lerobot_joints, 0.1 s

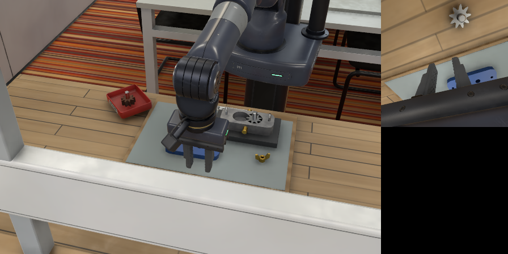R joints -3 72 21 0 93 0, 706 39 912, -11 -1 -99, 7 -100 0, 30. Torso joints 489. Camera 1337 274 1544, -73 -29 -62, -37 93 0
{"j1.pos": -3.4, "j2.pos": 72.0, "j3.pos": 21.3, "j4.pos": -0.2, "j5.pos": 93.0, "j6.pos": -0.5, "grip.pos": 27, "t1.pos": 488.6}

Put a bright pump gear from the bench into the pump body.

{"j1.pos": -1.7, "j2.pos": 71.7, "j3.pos": 21.7, "j4.pos": 0.2, "j5.pos": 87.0, "j6.pos": -0.5, "grip.pos": 27, "t1.pos": 488.6}
